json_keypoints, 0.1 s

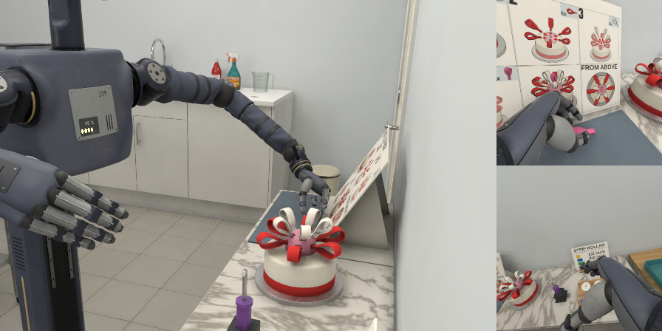R 480 -342 320, 7 76 -64, 100 -9 0, 96, tips 15 -12 123, 21 106 124, 4 106 125, -13 107 122, -28 104 102. L 499 434 47, 9 -71 -70, -99 -13 0, 12, tips 15 -28 125, 15 -66 125, 6 -43 74, -10 -40 66, -21 -40 59. Base. Camera 928 -715 545, -47 84 -29, 87 49 2
{"right": {"points": [471.3, -433.8, 397.3, 422.0, -336.8, 320.3, 537.5, -347.5, 320.3], "thumb": [15.0, -12.1, 123.0], "index": [21.1, 105.7, 124.2], "middle": [4.0, 106.4, 125.3], "ring": [-12.5, 106.7, 121.6], "little": [-28.1, 104.4, 102.2]}, "left": {"points": [487.9, 518.9, 131.6, 483.0, 432.1, 47.4, 514.3, 436.2, 47.4], "thumb": [15.1, -27.9, 124.6], "index": [15.2, -65.9, 125.2], "middle": [5.9, -43.1, 74.0], "ring": [-9.9, -40.1, 66.1], "little": [-21.5, -39.5, 59.4]}, "base": [0.0, 0.0, 0.000]}

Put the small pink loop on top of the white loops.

{"right": {"points": [471.4, -434.0, 397.2, 422.1, -337.0, 320.2, 537.7, -347.7, 320.2], "thumb": [14.9, -12.0, 123.1], "index": [21.1, 105.6, 124.3], "middle": [3.9, 106.3, 125.3], "ring": [-12.6, 106.7, 121.6]}, "left": {"points": [487.6, 518.5, 127.3, 482.6, 431.8, 43.0, 513.9, 435.8, 42.9], "thumb": [15.1, -26.4, 124.7], "index": [15.1, -66.8, 125.2], "middle": [5.7, -43.1, 74.0], "ring": [-9.9, -40.0, 66.1], "little": [-21.3, -39.6, 59.5]}, "base": [0.0, 0.1, 0.000]}
